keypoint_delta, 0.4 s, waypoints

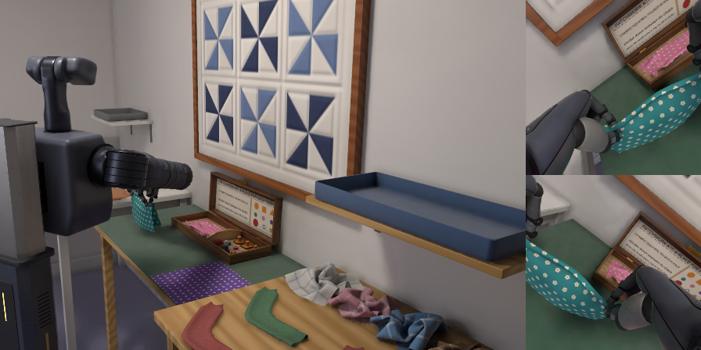R -449 572 1926, 0 99 13, 78 -9 62, 0, tips 15 39 123, 17 52 124, 6 45 63, -10 43 56, -22 42 51. L -550 572 2079, 12 99 -5, -88 9 -47, 0, tips 15 -41 124, 16 -55 125, 6 -45 63, -10 -43 56, -22 -42 51. Base. Camera 705, 0 23 97, 100 -1 0

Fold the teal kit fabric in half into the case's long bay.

R530473479512499510512496510t501511496i502489495m500500501r500500500l501499500 L530472481510501505518497509t501488495i502512495m500500500r500500500l500500500 B500500500
